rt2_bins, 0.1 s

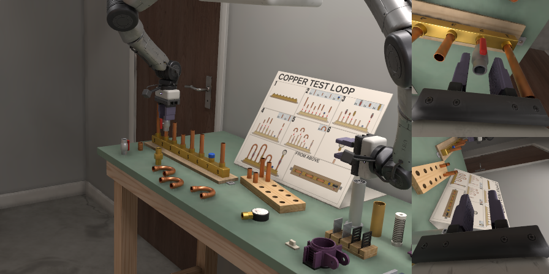R 104 -245 233, 0 100 -1, 0 1 100, 27. L 103 599 135, 0 0 -100, -1 100 0, 33. Base. Camera -902 -1077 586, 56 79 -26, 82 -57 5

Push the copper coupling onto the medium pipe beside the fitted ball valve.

0 128 128 128 128 128 128 183 128 127 130 128 128 128 165 128 128 128
